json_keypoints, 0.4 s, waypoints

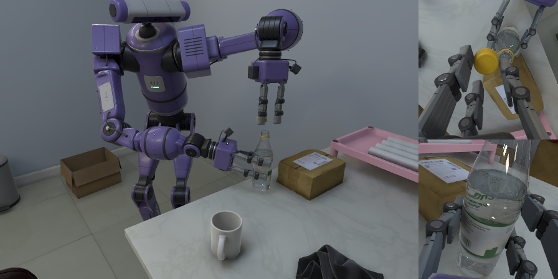R 453 482 106, 13 98 -16, 99 -14 -4, 56. L 478 474 284, 14 1 -99, -91 -40 -13, 29. Camera 1305 402 569, -91 -11 -41, -12 99 0
{"right": {"points": [437.6, 365.0, 125.8, 415.6, 487.6, 107.6, 490.6, 477.2, 104.4]}, "left": {"points": [460.7, 472.9, 403.2, 455.8, 464.2, 281.2, 499.9, 483.8, 287.8]}}

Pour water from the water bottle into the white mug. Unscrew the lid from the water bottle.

{"right": {"points": [471.2, 354.7, 130.4, 462.8, 479.6, 127.8, 529.9, 463.0, 107.5]}, "left": {"points": [529.7, 417.3, 411.7, 552.0, 418.0, 292.0, 590.2, 424.1, 306.3]}}
